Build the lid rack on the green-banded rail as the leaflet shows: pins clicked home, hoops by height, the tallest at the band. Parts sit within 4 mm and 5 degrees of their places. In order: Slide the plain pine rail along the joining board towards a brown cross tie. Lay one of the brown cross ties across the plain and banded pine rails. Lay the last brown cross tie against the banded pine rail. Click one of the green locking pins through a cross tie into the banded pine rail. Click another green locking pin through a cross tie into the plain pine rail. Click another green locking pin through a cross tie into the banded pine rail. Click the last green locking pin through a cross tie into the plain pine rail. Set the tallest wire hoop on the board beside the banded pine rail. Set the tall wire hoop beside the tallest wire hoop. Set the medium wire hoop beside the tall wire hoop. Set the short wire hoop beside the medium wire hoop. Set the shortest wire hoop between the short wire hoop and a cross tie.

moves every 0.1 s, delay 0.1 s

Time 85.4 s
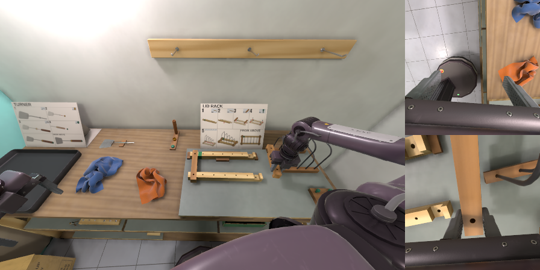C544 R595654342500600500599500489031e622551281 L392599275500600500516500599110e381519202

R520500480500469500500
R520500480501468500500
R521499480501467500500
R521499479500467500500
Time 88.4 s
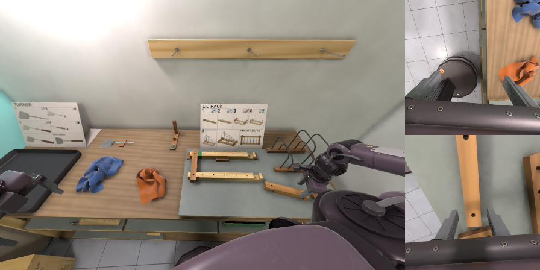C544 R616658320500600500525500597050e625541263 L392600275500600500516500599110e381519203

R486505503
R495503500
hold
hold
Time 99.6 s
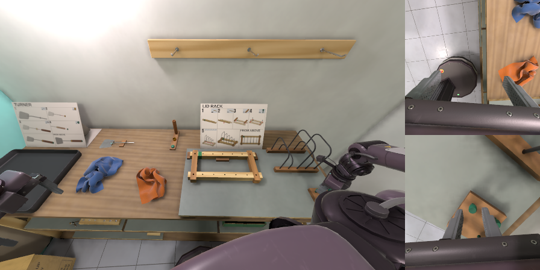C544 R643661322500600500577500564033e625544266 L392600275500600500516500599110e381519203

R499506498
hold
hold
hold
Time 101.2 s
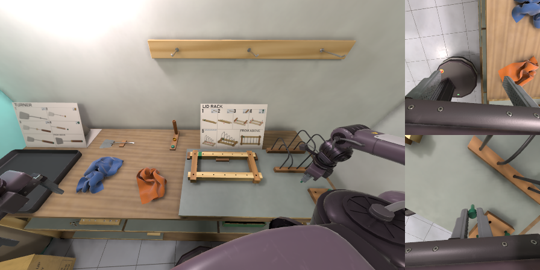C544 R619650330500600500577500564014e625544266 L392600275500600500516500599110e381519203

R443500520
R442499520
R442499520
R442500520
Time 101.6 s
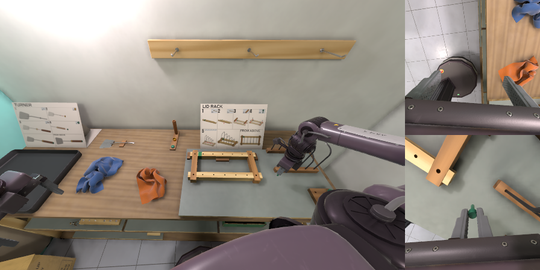C544 R594651339500600500577500564014e622549279 L392600275500600500516500599110e381519203

R442500521
R442500520
R443500520
R443500520
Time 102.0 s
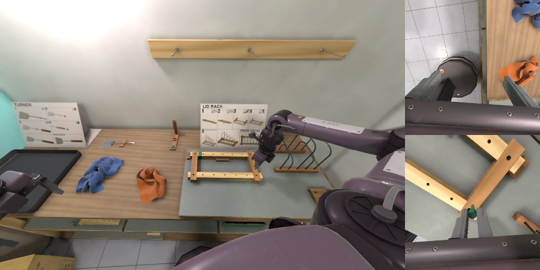C544 R568651348500600500577500564014e614556297 L392600275500600500516500599110e381519202

R443499521
R443499520e457511539
R442500520e452502538
R442500520e450493534
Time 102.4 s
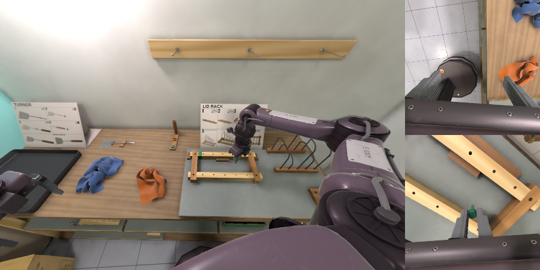C544 R543651357500600500577500564014e598562313 L392600274500600500516500599110e381519202

R443499520e446494530
R443499520e441492526
R443500520e435489522
R445499521e436494514
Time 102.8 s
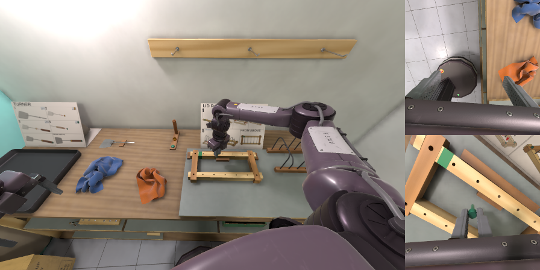C544 R517651366500600499577500564014e574558326 L392599274500600500516500599110e381519202

R449499518e438499508
R456500514e441499503
R467499511e453499498
R480499508
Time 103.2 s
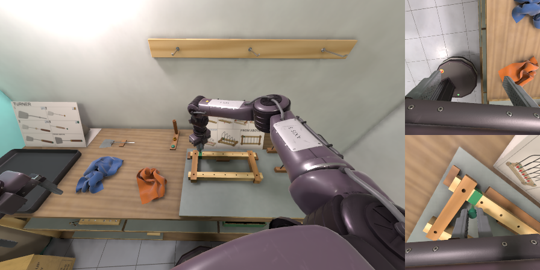C544 R495651374500600499577500564014e548556330 L392600274500600500516500599110e382519201

R492499503
R499499500
hold
hold
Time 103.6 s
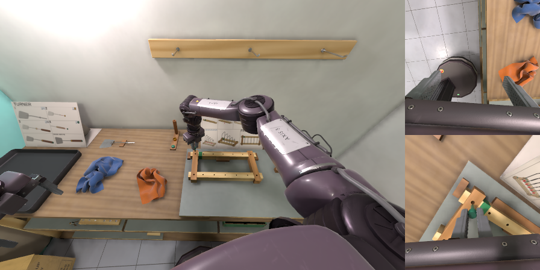C544 R489651377500600500577500564014e540556329 L392600274500600500516500599110e382520201

hold
hold
R502500498
R503501498
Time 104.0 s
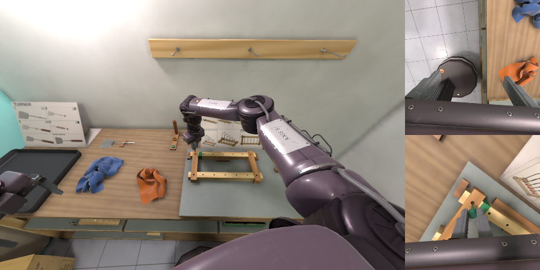C544 R489651377500600500577500564014e540557329 L392600274500600500516500599110e382520201

hold
R503499499
R502499499
hold
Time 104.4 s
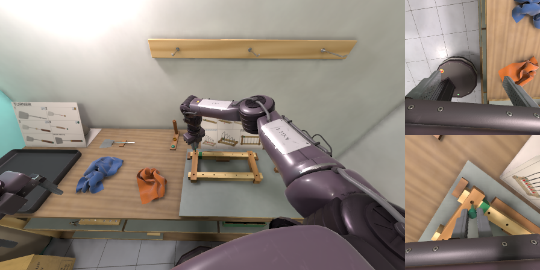C544 R489652377500600500577500564014e541557329 L392600274500600500516500599110e381520201

R501502498
R502507498
R502510498
R501510498
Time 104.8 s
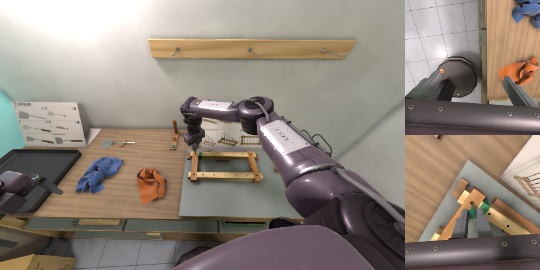C544 R489654377500600500577500564014e541558329 L392600274500600500516500599110e381520202

R501509498
R501507499
R501505499
hold
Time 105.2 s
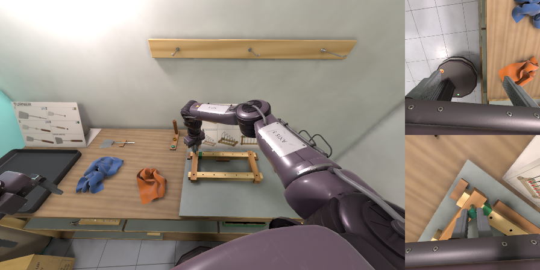C544 R489658376500600500577500564014e539560329 L392600274500600500516500599110e382520202

hold
hold
R502504499
R502509499
R502511498
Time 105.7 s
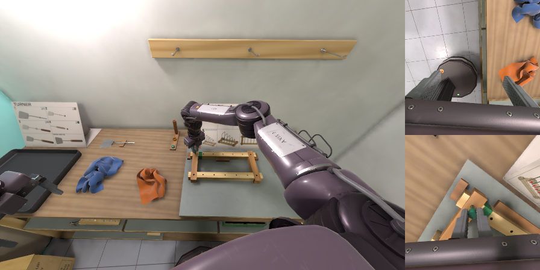C544 R489659376500600500577500564014e539561329 L392600274500600500516500599110e381520202

R502512499
R502513499
R502514499
R502517498
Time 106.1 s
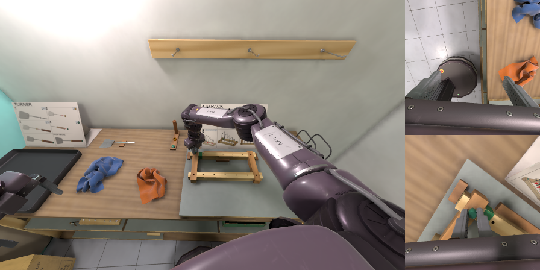C544 R489662377500600500577500564014e537563329 L392600275500600500516500599110e381520202

R502516498
R502513498
hold
hold
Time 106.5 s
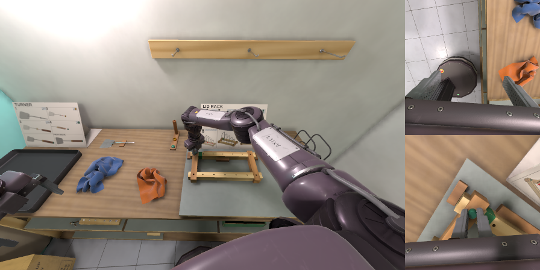C544 R489665378500600500577500564014e535565329 L392600275500600500516500599110e381520203

hold
R502508498
R502504498
R502500498
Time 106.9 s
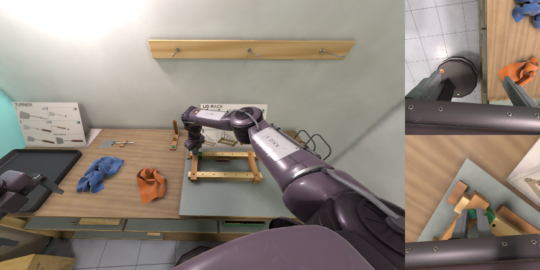C544 R489664378500600500577500564014e536565329 L392600275500600500516500599110e381519204

R502497498
R502496498
hold
hold
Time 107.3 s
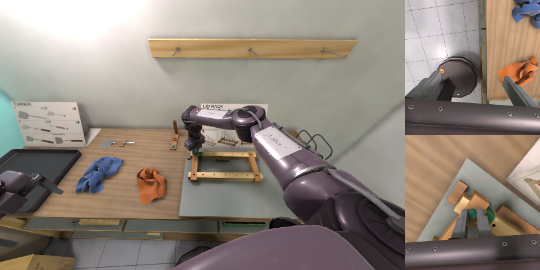C544 R489664376500600500577500564014e538564328 L392600274500600500516500599110e382519201

hold
hold
R501500499
R501502499500500500518
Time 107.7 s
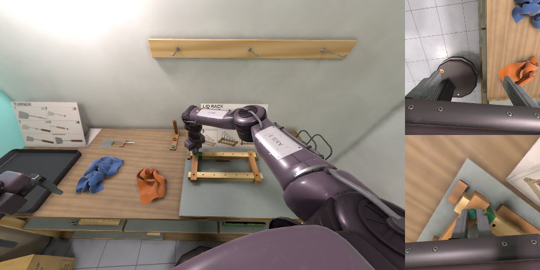C544 R489664376500600500577500564014e538564328 L392600274500600500516500599110e382520201

hold
hold
R502500498
hold
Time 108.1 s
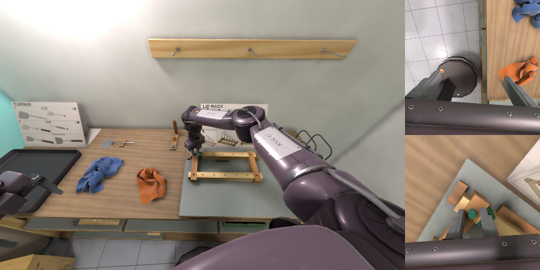C544 R489664376500600500577500564033e537564328 L392600274500600500516500599110e381520201

hold
hold
R502488499
R505478497
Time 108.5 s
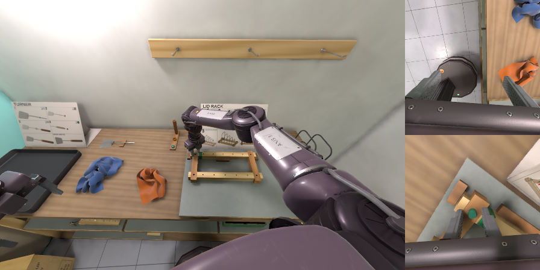C544 R489664376500600500577500564032e537564328 L392600274500600500516500599110e381520201

R520480490
R538488481e548487505
R550493476
R554497473
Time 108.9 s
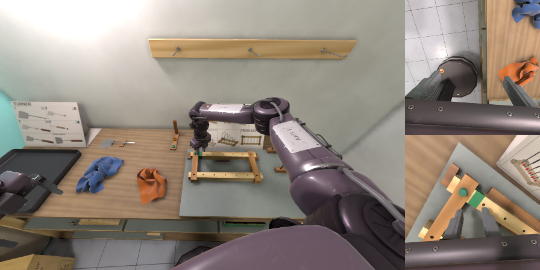C544 R500657371500600501577500564032e552558330 L393600274500600500516500599110e382520201

R554499473
R553500473
R553500473
R554500473e547494477
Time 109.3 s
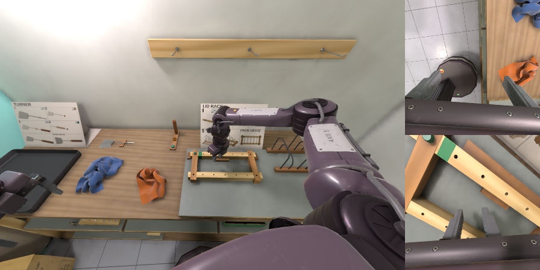C544 R523656360500600501577500564032e578556325 L392600274500600500516500599110e381520202

R554500473
R553500474
R553500473
R553500473
